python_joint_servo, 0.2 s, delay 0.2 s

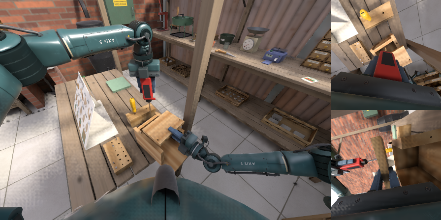R joints 51 44 -104 108 -79 -40 -138, 440 -26 177, 68 73 -1, 0 -1 -100, 17. L joints 103 17 -98 71 -76 90 -128, 543 77 338, -1 -1 -100, 0 -100 1, 42. Torso joints 481. Base. Head 0 44. Camera 112 0 632, 72 0 -70, 0 -100 0
right.servo_j([0.891, 0.776, -1.815, 1.891, -1.382, -0.695, -2.403])
right.gripper.move(0.017)
left.servo_j([1.800, 0.305, -1.717, 1.231, -1.331, 1.571, -2.228])
left.gripper.move(0.042)
torso.move(0.481)
base.move(0.000, 0.000, 0.000)
head.move(0.000, 0.768)

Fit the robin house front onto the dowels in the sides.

right.servo_j([0.905, 0.618, -1.764, 1.746, -1.287, -0.658, -2.441])
right.gripper.move(0.000)
left.servo_j([1.801, 0.306, -1.716, 1.233, -1.330, 1.572, -2.227])
left.gripper.move(0.032)
